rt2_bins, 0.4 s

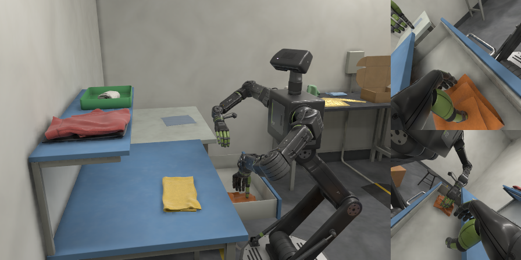R 299 -242 882, -1 35 -94, 1 94 35, 56, tips 15 11 124, 21 83 125, 4 83 125, -13 83 121, -28 86 109. L 271 58 738, 0 12 -99, 0 99 12, 74, tips 15 -3 125, 21 -91 126, 5 -91 125, -12 -92 122, -27 -93 108. Base. Camera 725 1529 1574, -13 -94 -31, -99 15 -1

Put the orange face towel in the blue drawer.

0 128 128 128 128 128 128 105 128 128 128 128 128 128 128 128 128 128 128 128 128 128 128 128 128 118 124 128 128 100 128 115 128 128 135 128 128 132 128 128 133 128 128 133 130 128 128 128
